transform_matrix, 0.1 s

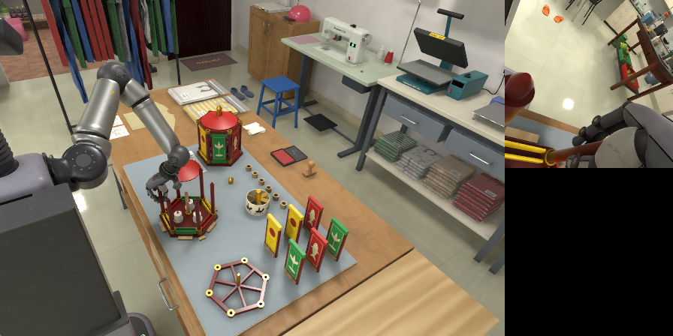R 149 -345 109, -3 -8 -100, 50 86 -9, 9, tips 12 23 105, 20 44 105, 5 46 105, -8 36 47. Base. Camera -695 -153 931, 64 -44 -63, -53 -85 5
matrix: -0.866 0.499 -0.032 0.149 0.500 0.862 -0.081 -0.345 -0.013 -0.086 -0.996 0.109; gripper: 0.009; thumb: 0.012 0.023 0.105; index: 0.020 0.044 0.105; middle: 0.005 0.046 0.105; ring: -0.008 0.036 0.047
base: 0.000 0.000 0.000

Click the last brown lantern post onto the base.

matrix: -0.866 0.500 -0.025 0.148 0.501 0.863 -0.072 -0.347 -0.015 -0.074 -0.997 0.114; gripper: 0.015; thumb: 0.012 0.020 0.104; index: 0.020 0.048 0.104; middle: 0.005 0.050 0.104; ring: -0.008 0.035 0.047
